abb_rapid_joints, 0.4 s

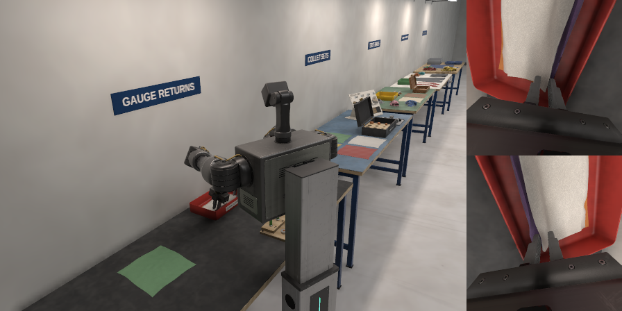R joints 86 12 -123 67 -44 -1 37, 663 -140 42, 27 11 -96, 88 37 29, 16. L joints 85 -5 -120 69 -63 -12 99, 592 41 43, 27 11 -96, -89 -36 -29, 16. Torso joints 843. Base. Camera -947 830 985, 81 -48 -34, -53 -85 -5
T_ROB_R: MoveAbsJ [86.2,11.9,-123.1,66.9,-43.5,-1.0,37.3], vmax, fine, tool0;
T_ROB_R: g_MoveTo 16.0;
T_ROB_L: MoveAbsJ [84.8,-5.1,-119.7,68.8,-63.5,-11.7,98.8], vmax, fine, tool0;
T_ROB_L: g_MoveTo 16.2;
Set_torso [842.8];
Set_base [0.0,0.0,0.0];

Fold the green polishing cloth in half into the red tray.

T_ROB_R: MoveAbsJ [87.2,12.2,-122.8,68.0,-44.7,-0.7,37.7], vmax, fine, tool0;
T_ROB_L: MoveAbsJ [85.6,-4.5,-118.8,70.3,-64.3,-11.3,99.4], vmax, fine, tool0;
